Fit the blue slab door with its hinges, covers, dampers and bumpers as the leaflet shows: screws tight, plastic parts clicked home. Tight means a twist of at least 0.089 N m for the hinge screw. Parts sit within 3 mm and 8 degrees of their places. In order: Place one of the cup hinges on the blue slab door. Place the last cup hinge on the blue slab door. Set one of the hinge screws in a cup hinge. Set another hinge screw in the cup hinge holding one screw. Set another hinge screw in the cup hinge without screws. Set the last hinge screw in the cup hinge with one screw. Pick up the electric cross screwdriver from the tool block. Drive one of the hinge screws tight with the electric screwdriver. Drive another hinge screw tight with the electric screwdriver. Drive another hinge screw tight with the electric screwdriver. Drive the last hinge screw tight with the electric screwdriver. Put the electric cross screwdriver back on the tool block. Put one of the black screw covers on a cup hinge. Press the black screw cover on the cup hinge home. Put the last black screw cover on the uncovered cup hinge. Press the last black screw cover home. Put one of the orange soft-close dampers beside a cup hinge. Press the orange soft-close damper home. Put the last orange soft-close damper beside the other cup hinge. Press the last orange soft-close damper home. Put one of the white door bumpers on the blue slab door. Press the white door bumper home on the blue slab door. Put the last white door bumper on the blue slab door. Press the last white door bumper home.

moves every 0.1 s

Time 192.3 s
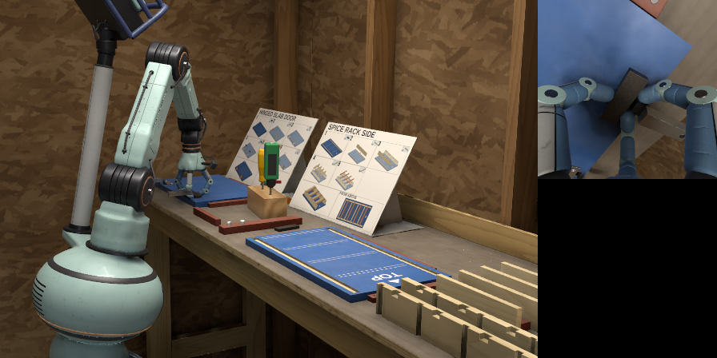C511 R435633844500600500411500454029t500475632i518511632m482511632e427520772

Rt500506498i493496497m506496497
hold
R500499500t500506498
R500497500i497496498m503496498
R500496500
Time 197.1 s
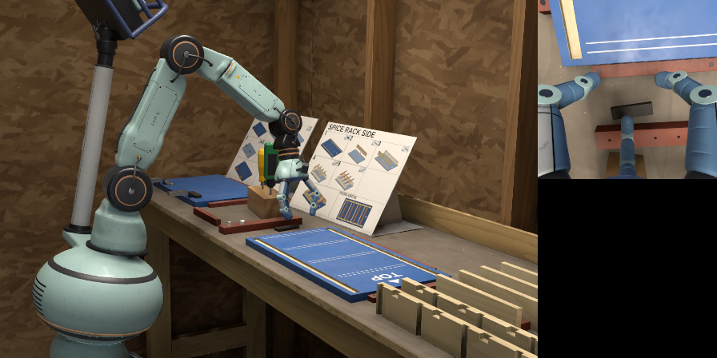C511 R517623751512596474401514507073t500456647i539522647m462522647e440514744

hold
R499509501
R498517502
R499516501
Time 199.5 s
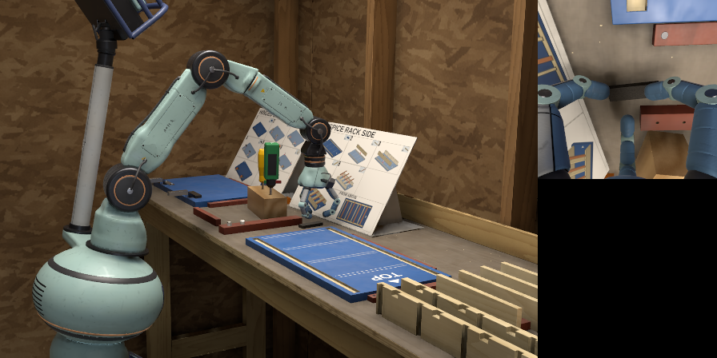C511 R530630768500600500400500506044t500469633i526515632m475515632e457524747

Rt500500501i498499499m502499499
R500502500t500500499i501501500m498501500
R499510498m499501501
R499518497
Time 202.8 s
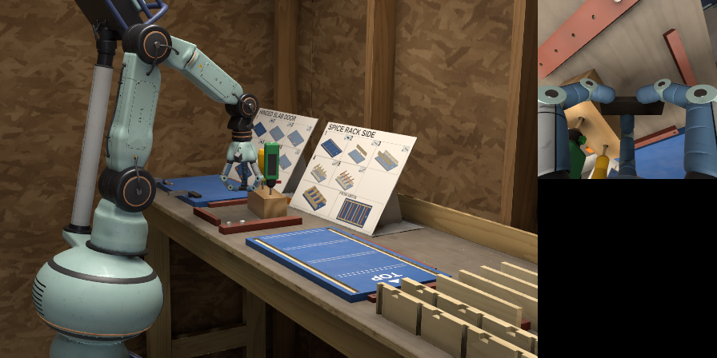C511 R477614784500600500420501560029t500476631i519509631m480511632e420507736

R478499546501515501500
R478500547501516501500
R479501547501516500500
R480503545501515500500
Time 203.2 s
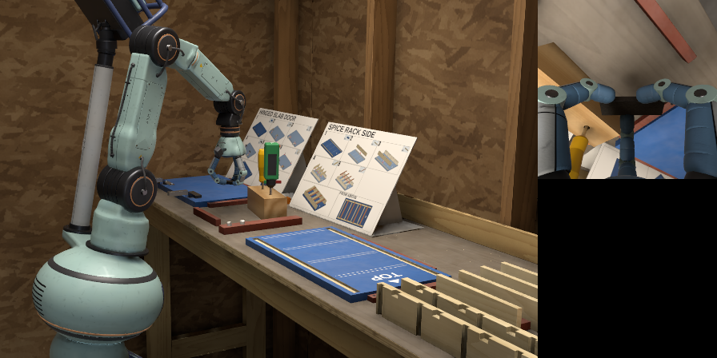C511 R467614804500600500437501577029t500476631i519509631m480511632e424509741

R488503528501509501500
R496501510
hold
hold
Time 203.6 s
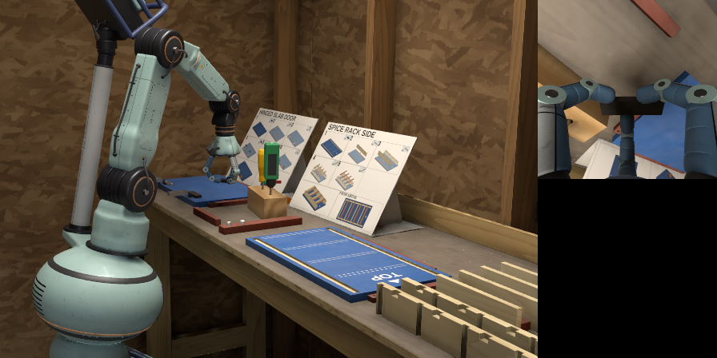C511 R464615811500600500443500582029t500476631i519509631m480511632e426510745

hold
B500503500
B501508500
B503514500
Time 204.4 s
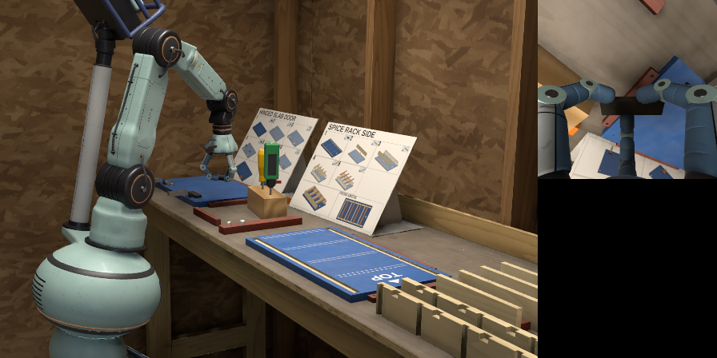C511 R461614822500600500443499582029t500476631i519509631m480511632e422510756

B506534500
B506535500
B506535500
B506535500
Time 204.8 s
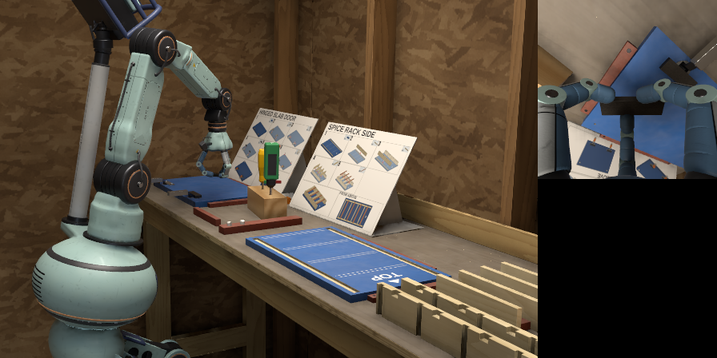C511 R456615837500600500443500582029t500476631i519509631m480511632e418510770

R500500500 B506535500
B506533500
B506530500
B505526500
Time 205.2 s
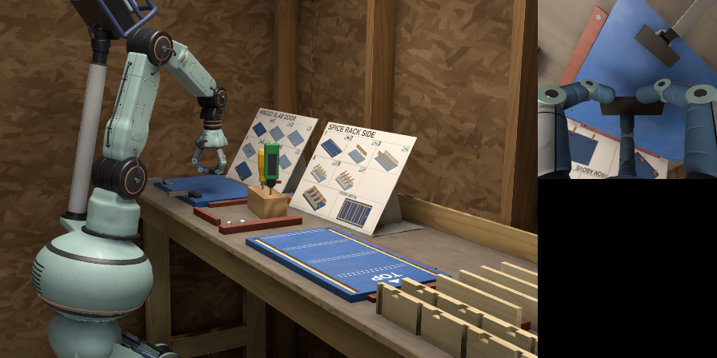C511 R451615852500600500443500582029t500476631i519509631m480511632e413510785

Rt500502500 B504522500
B503517500
B502512500
Rt500502499 B501507500
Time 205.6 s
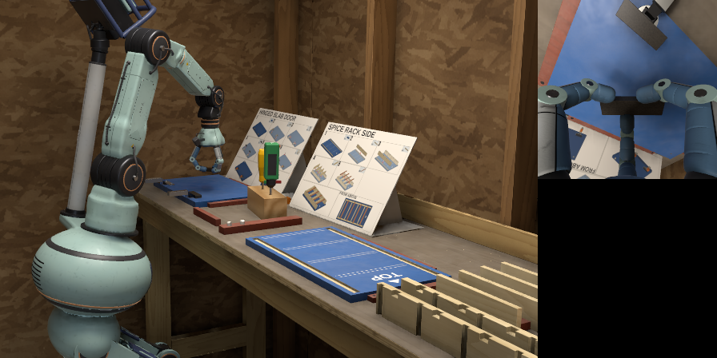C511 R449615859500600500443500582029t500476632i519509631m480511632e411510792

hold
hold
R483502514500507500500
R465504529500514500500
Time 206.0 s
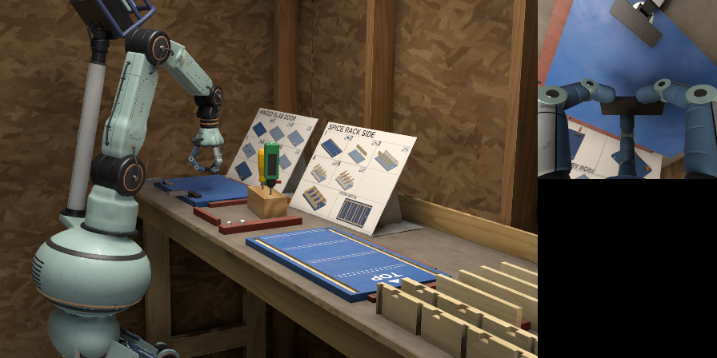C511 R446615862500600500447500585029t500476632i519509631m480511632e410510794

R459503536500516500500
R461501536500516500500
R461501536501517501500
R462501536501517501500
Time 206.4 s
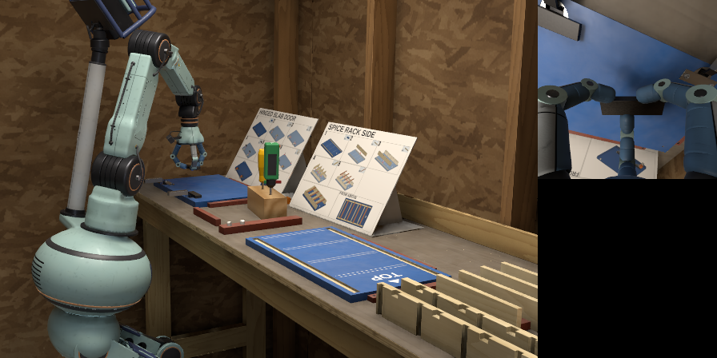C511 R428616877500600500469500595029t500477632i519509631m480511632e410512802

R461503535500516501500
R460508533500516501500
R463520528501516500500
R469529523501515500500
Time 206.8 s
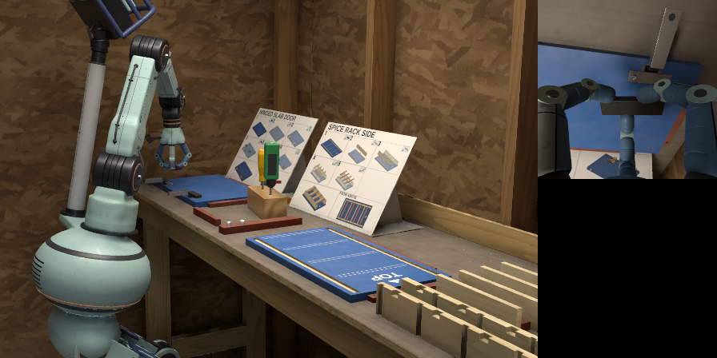C511 R411620891501600499493501600029t500477632i519509631m480511632e408516815

R483521513501510501500
R495507504
hold
Ri496501499
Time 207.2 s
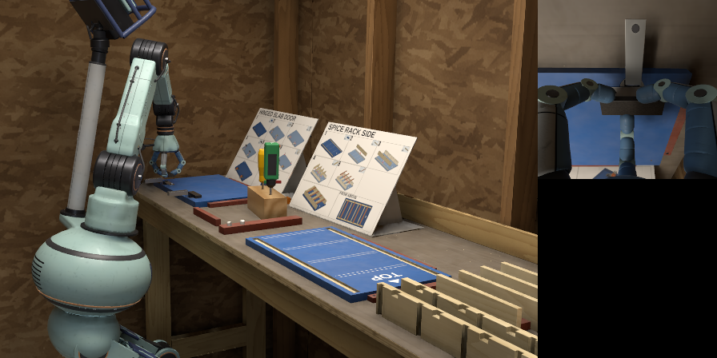C511 R407625895500600500502500600029t500477632i519509631m480511632e407518820

R501502501
R502510501
R503518502500501499500i497500498
R502517501
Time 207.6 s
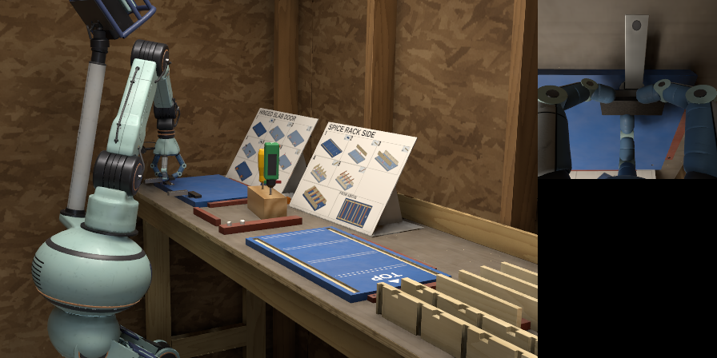C511 R407630895501600500503500600029t500477632i519509631m480511632e407520822

R500511500
R500505500
R500502500
hold
Ri497500499
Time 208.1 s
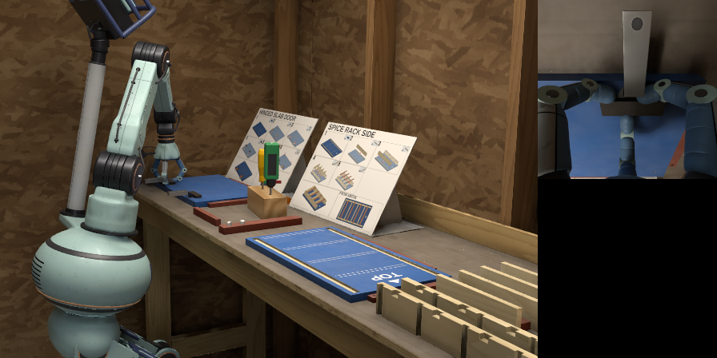C511 R407633895501600500503500600029t500477631i519509631m480512632e407520823

Rm504498499
Rt500501500i499500500m501499500
Rt500499500i501501500m499500500
Rt500498500i502501500m498501500
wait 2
R500498500t500499500
R500491500
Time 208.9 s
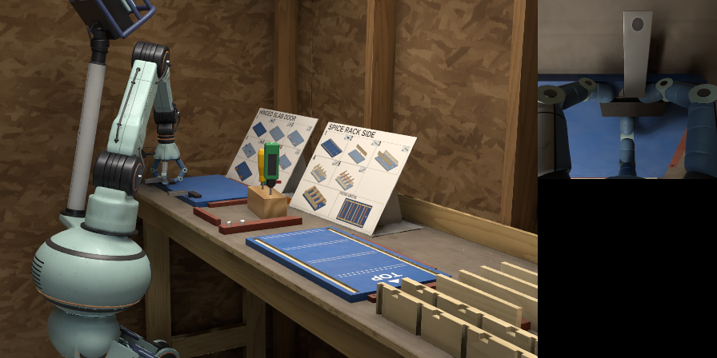C511 R407633895501600500503500600033t500475631i521510630m478512632e407520823

R501485501500499501500
R505489506t500500501i501501501
R509498510i501502501
R507505508t500500501i501502502
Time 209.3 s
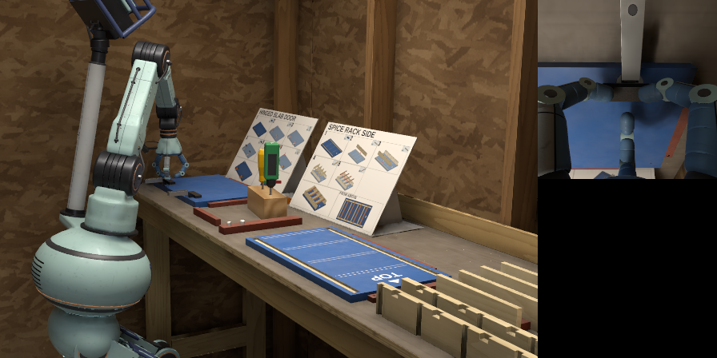C511 R409629898500600500502500600034t500475632i521511631m478512632e408520823

R503509503i501502501
R500510500
R500513500i501501501
R500517500t500499502
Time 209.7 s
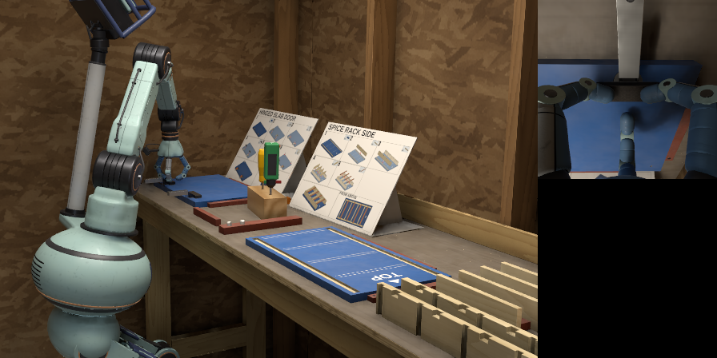C511 R410631898500600500502500600034t500475630i522513630m478512632e408522825

R500519500i501501503
R500519500t500499503i501500502m502499499
Rt500501503i498498502m505498498
Ri497497502m505497498
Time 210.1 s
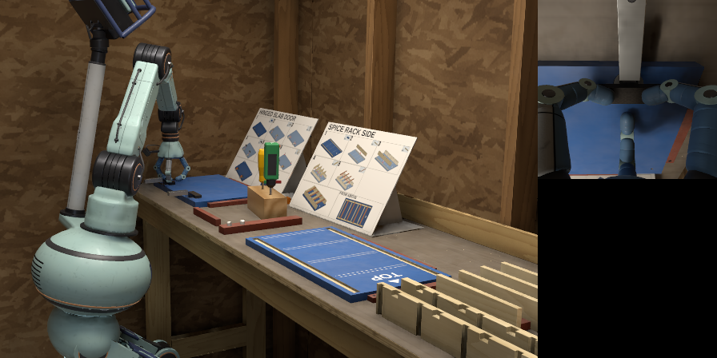C511 R410632898499600500502500600033t500476627i522514628m480512631e409522825

hold
Rt500501504
hold
R500514502t500501504
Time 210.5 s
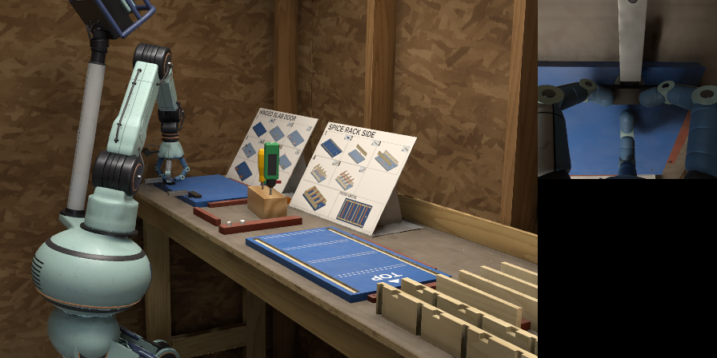C511 R410632898499600500502500600028t500476627i519512627m483510630e409522825

R500501502t500500504i501499504m498501500
R499487501t500497505i503501505m495503501
R494487497t500496504i505502504m493504502
R489493493i504502502
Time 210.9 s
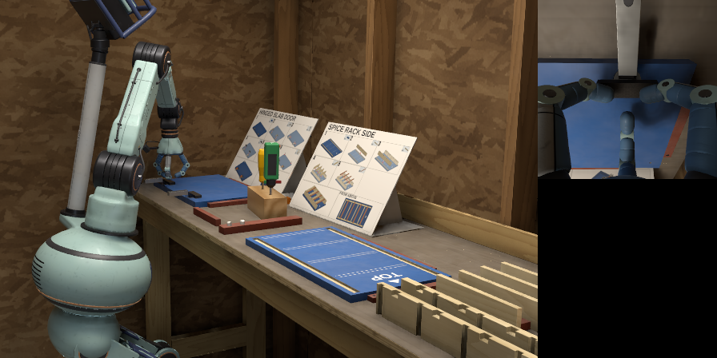C511 R409628898500600500502500600034t500474631i521512631m479512631e408520823

R491502495t500498501
R497507499
R500510501
R500511500
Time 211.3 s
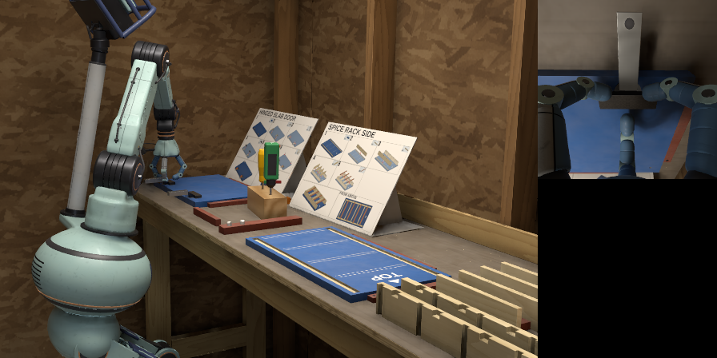C511 R407630897500600500502500600039t500472632i524514632m476513632e407520823

R500508500
hold
hold
Rt500507500i496498500m505498500
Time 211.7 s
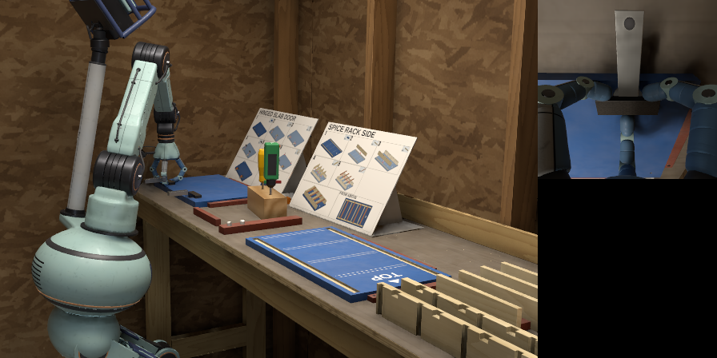C511 R407632897500600500502500600039t500472632i524514632m476513632e407521824

Rm508496500
Rm504498500
Rt500503500i496498500m499500500
Ri501500500
Rt500503499i501500500
Rt500499499i499500500m501499500
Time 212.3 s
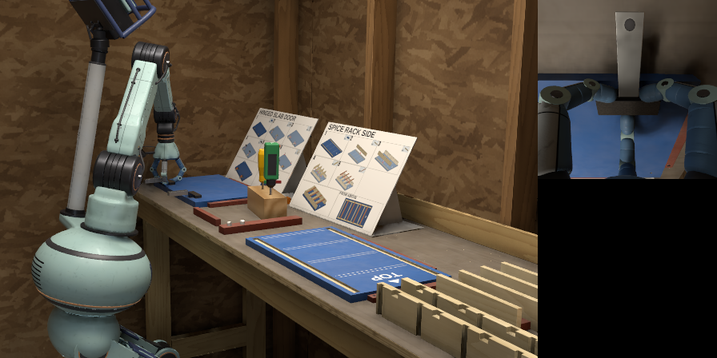C511 R407632896500600500502500600032t500478633i521512633m478513633e407521824

Rt500501498i496498498m504498498
Rt500504498i493496497m507496497
R500500500t500504498i494497497m506497497
Rt500503498i496498498m504498498
hold
Ri497500499
R500498500
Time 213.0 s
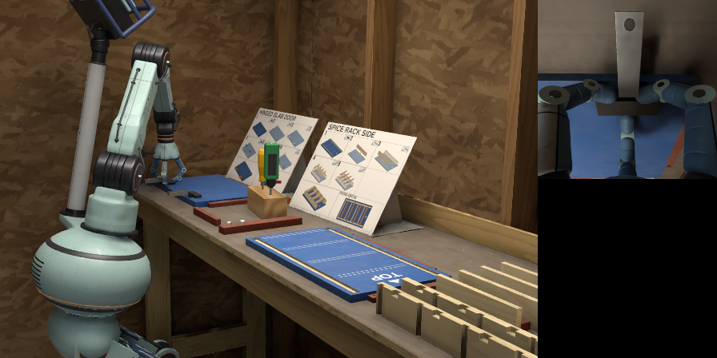C511 R407633897500600500502500600028t500478632i518509631m480512632e407521824

R500496500
hold
Rt500503498i496499498m505497497
Ri497500499
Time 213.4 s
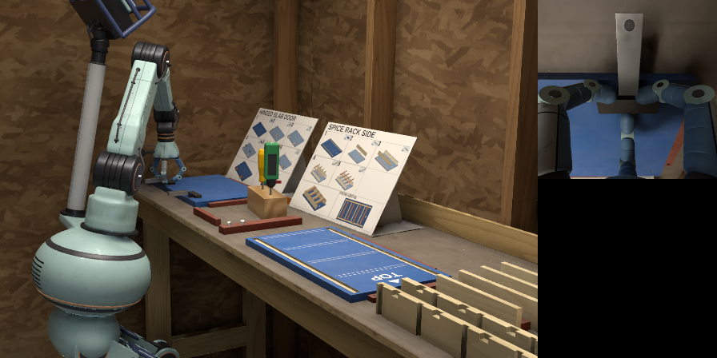C511 R407632896500600500502500600027t500479632i517508631m480512632e407521824

Ri497499498
Rm505497497
Rt500501499i499501499m503498498
Rt500498500i503503501m500500499
Rt500495501i506505502m497501501
Ri506505502
Rm497501501
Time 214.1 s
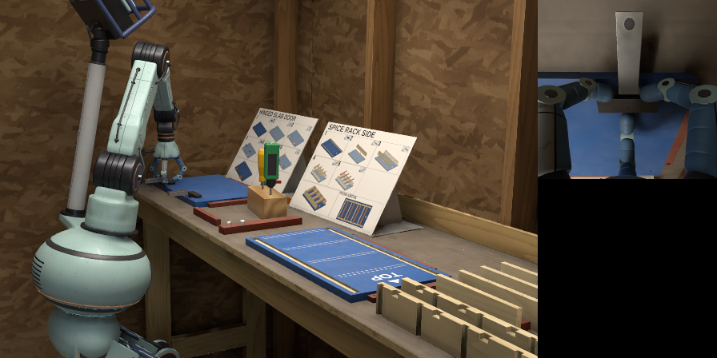C511 R407632897500600500502500600036t500474633i522513633m478513632e407521824

R500500500m499501500
hold
R500498500
R500490500
R502481499
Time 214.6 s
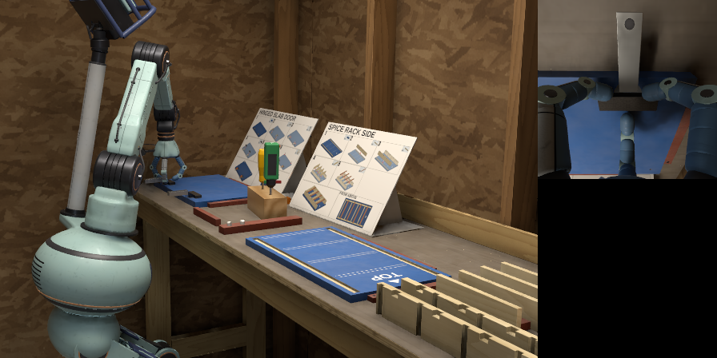C511 R407630897500600500502500600037t500473633i523513633m477513632e407520823

R513471492502500499500
R526465484506500498500
R536469479510500497500
R541478477513500496500
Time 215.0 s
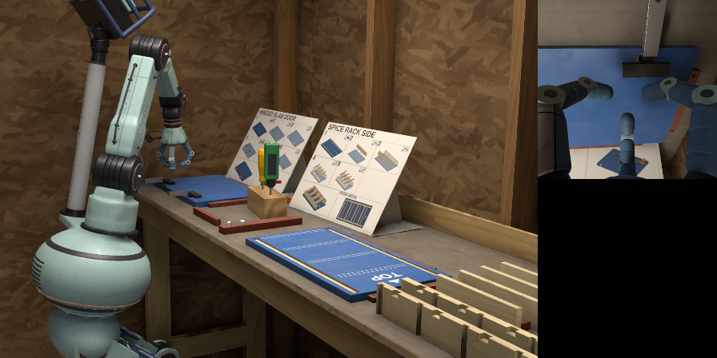C511 R417616891502600509502491600038t500474633i523513633m477513632e408514808

R545487476515501493500
R546493475517502490500
R545497475516502489500
R545499474514502488500
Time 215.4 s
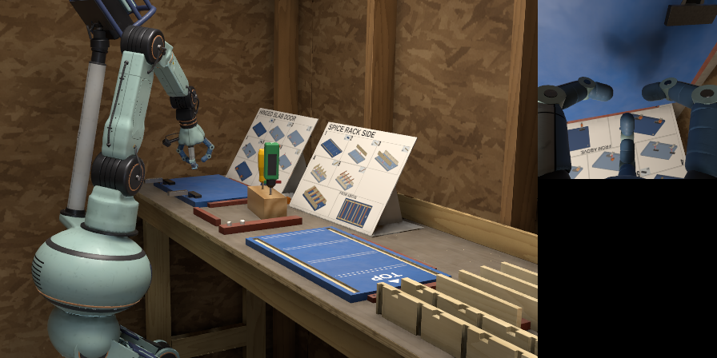C511 R437612881515593533501467594038t500474633i523513633m477513632e407508789

R545500473511502487500
R545500473507503488500
R545500473502503491500
R545501474497503494500
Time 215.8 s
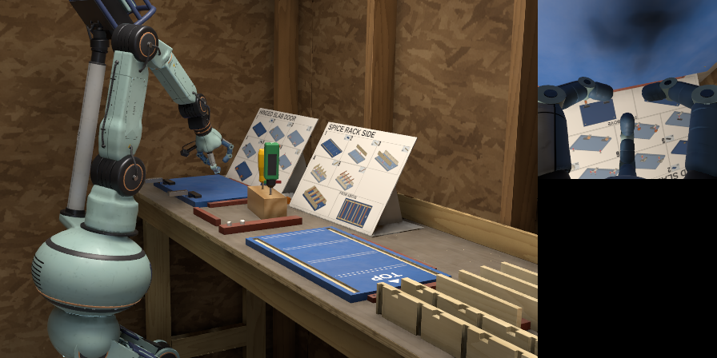C511 R457612870530585542498456590038t500474633i523513633m477513632e403507782

R545502474492503498500
R546502474489503502500
R547502474486503506500
R546503475484502509500
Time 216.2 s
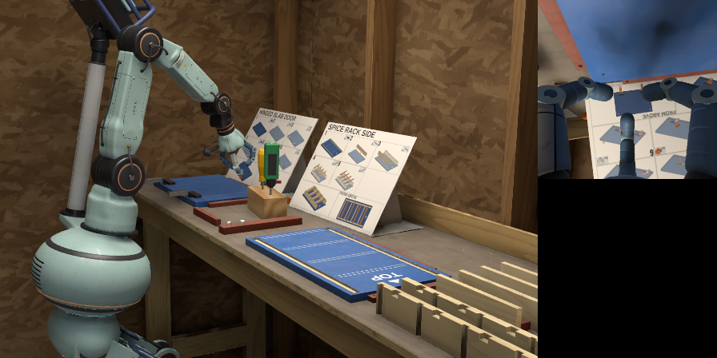C511 R477613858529591528502470595038t500474633i523513633m477513632e407508787

R548505474484502512500
R548508475485502514500
R545513476487502514500
R543520478490501513500
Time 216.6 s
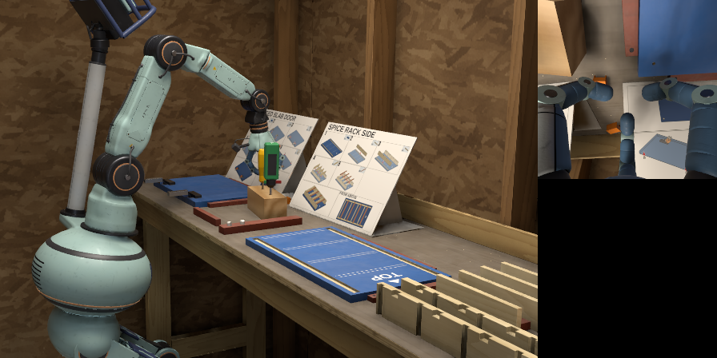C511 R497616846511599507508492599038t500474633i523513633m477513632e425516798

R539530483493501509500
R530535489496500505500
R516524494498500502500
hold
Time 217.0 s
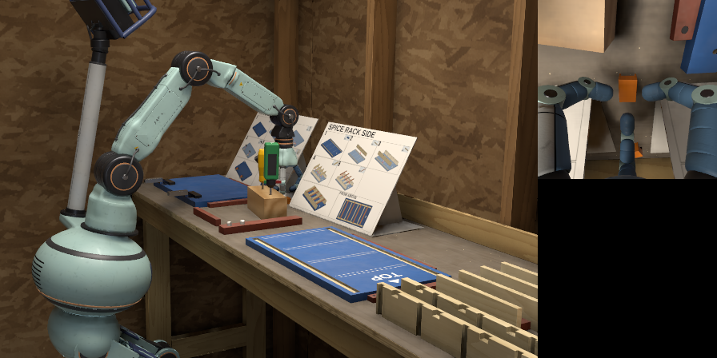C511 R510629840500600500509500600038t500474633i523513633m477513632e441526804

R500500500
hold
R500501501500500500500
R501508502
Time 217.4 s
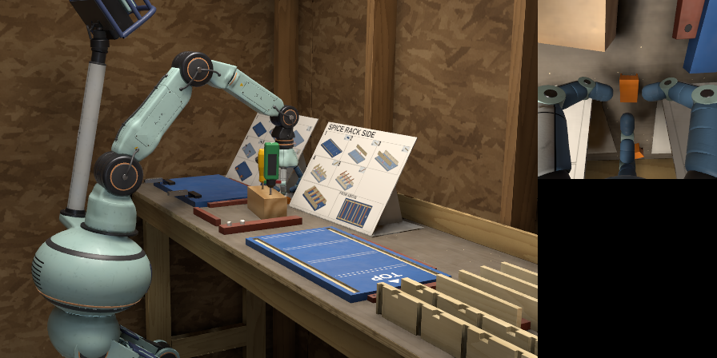C511 R510629840500600500509500600038t500474633i523513633m477513632e441526804

R502515503
R502516503
R500513501
R500507500
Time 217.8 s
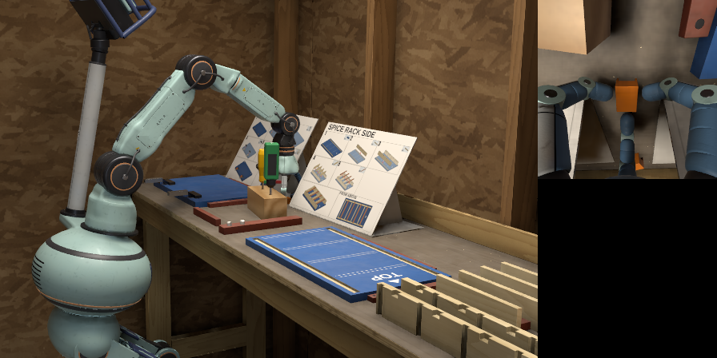C511 R511635841500600500509500600038t500474633i523513633m477513632e444529805

hold
hold
Rt500506500i495497500m504498500
hold
hold
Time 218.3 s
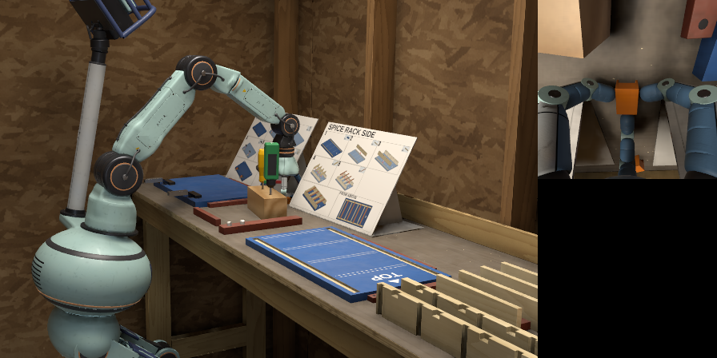C511 R511636841500600500509500600031t500478633i520512633m479512632e444529805

Rt500503499i495497499m504497500
Rt500498499i499500499m502499500
Rt500500498i497498498m502498498
Rt500503497i494496496m505498496
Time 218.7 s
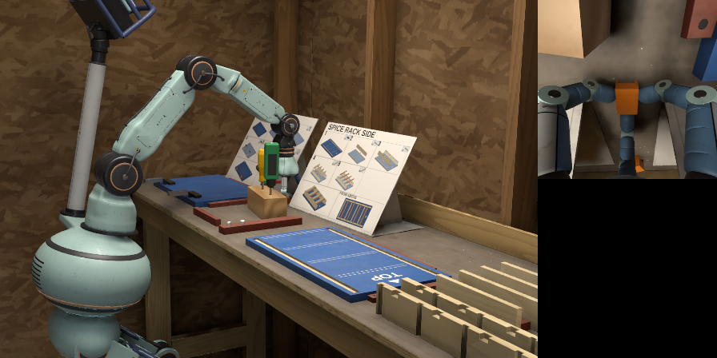C511 R511636841500600500509500600027t500478632i518511632m482510632e444529805

Rt500503499i497498498m502499498
Rt500502499
hold
R500499500i497497498m501499500
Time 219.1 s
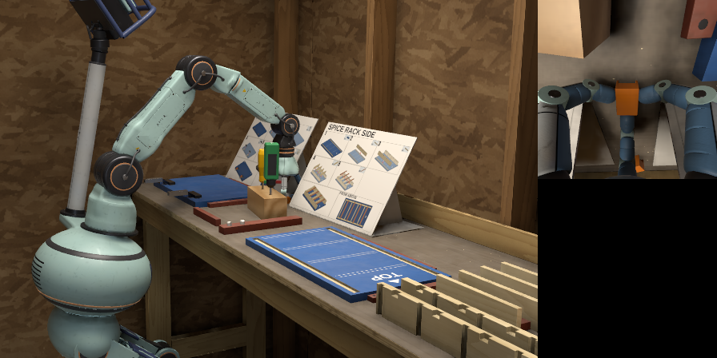C511 R511636841500600500509500600027t500478632i518511632m482510631e444529805

R500490500
R498478500
R487466503
R475459505500499500500
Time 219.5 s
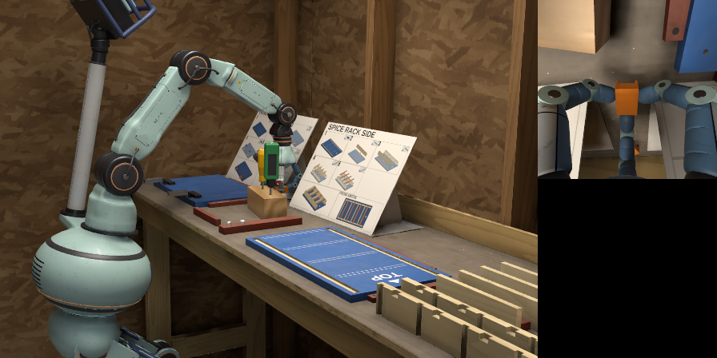C511 R507624842501600500509500600027t500478632i518511632m482510632e439525804

R464462504
R456470502t500503499i497496498m503499499
R450479499500499501500
R447488498i496496497m503498498
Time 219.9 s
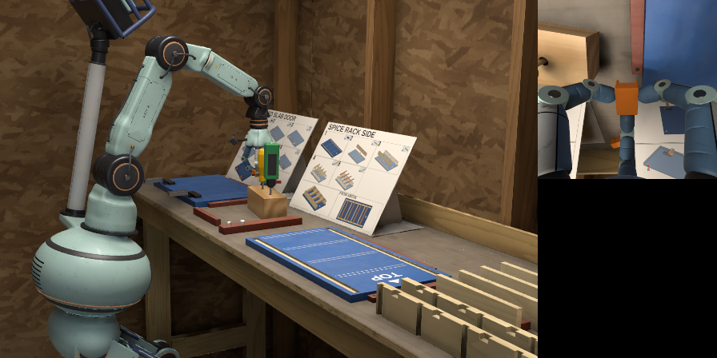C511 R487612842501600500508500600027t500478632i519510632m482510631e423515797

R446494498500499501500t500504498
R446497497i496496497m502498499
R445498497500499501500
R444498498
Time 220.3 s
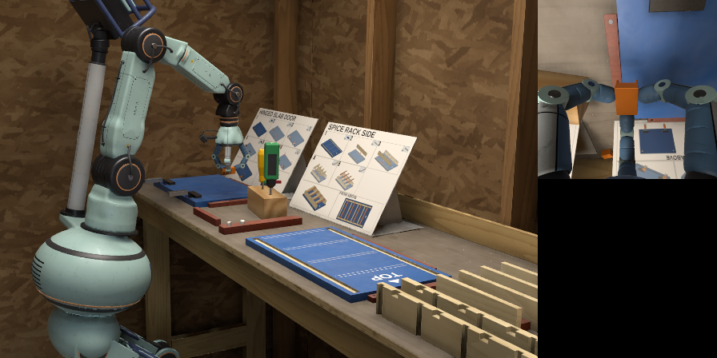C511 R463611841501600500506500600027t500478632i519510632m482510631e408509788

R444499498500499501500
R445501498500498501500
R446506497
R446513497
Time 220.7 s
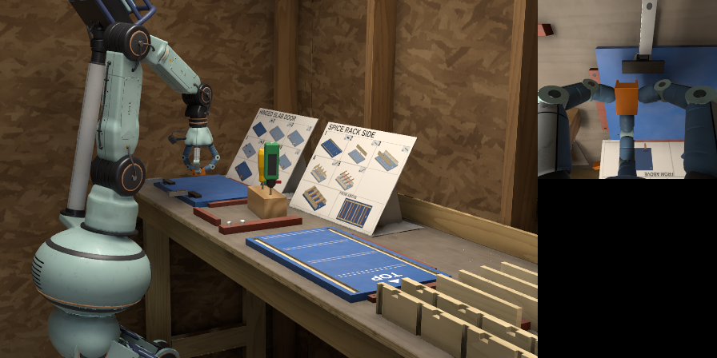C511 R439612840501600500505500600027t500478632i519510632m482510631e399506776

R451522497500499501500
R458527498
R474518499
hold
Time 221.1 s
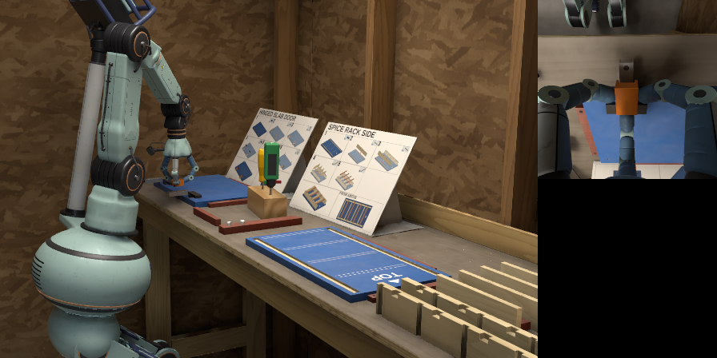C511 R424620839501600500504500600027t500478632i519510632m482510631e399507772

R499501500
hold
hold
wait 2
R500500501
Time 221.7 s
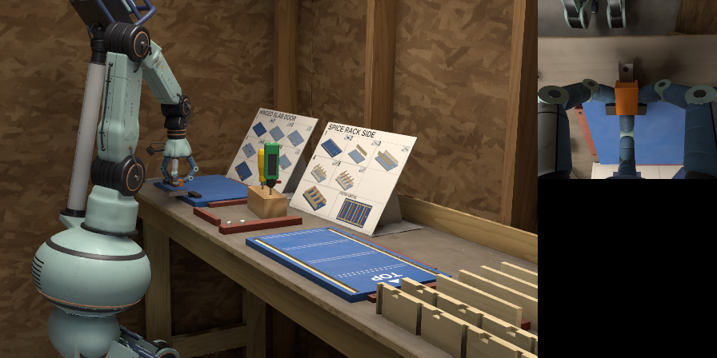C511 R424621839501600500504500600027t500478632i519510632m482510631e399507772

hold
hold
hold
R502507500498500502500
R503514500497500504500
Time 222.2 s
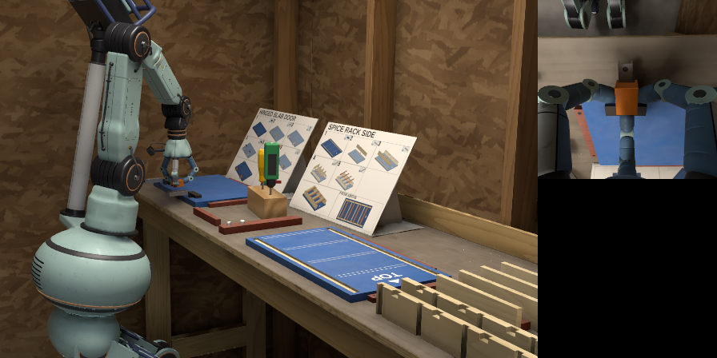C511 R424622839499600499504501600027t500478632i519510632m482510631e400507774

R503514500
R501510499
R499505499
R500502500i496495497m501499499
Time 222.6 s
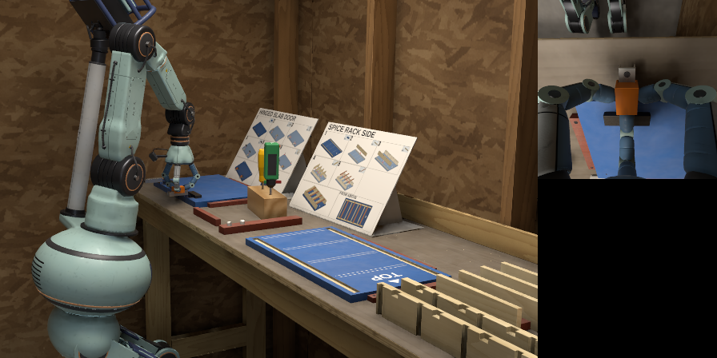C511 R425626839497600498504503600026t500478632i518510632m482509631e402507779

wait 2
Rt500502499i498497499m500499500
Rt500501500i499500500m501500500
Rt500498500i502501500m498501500
Rt500495500i504502500m496502500
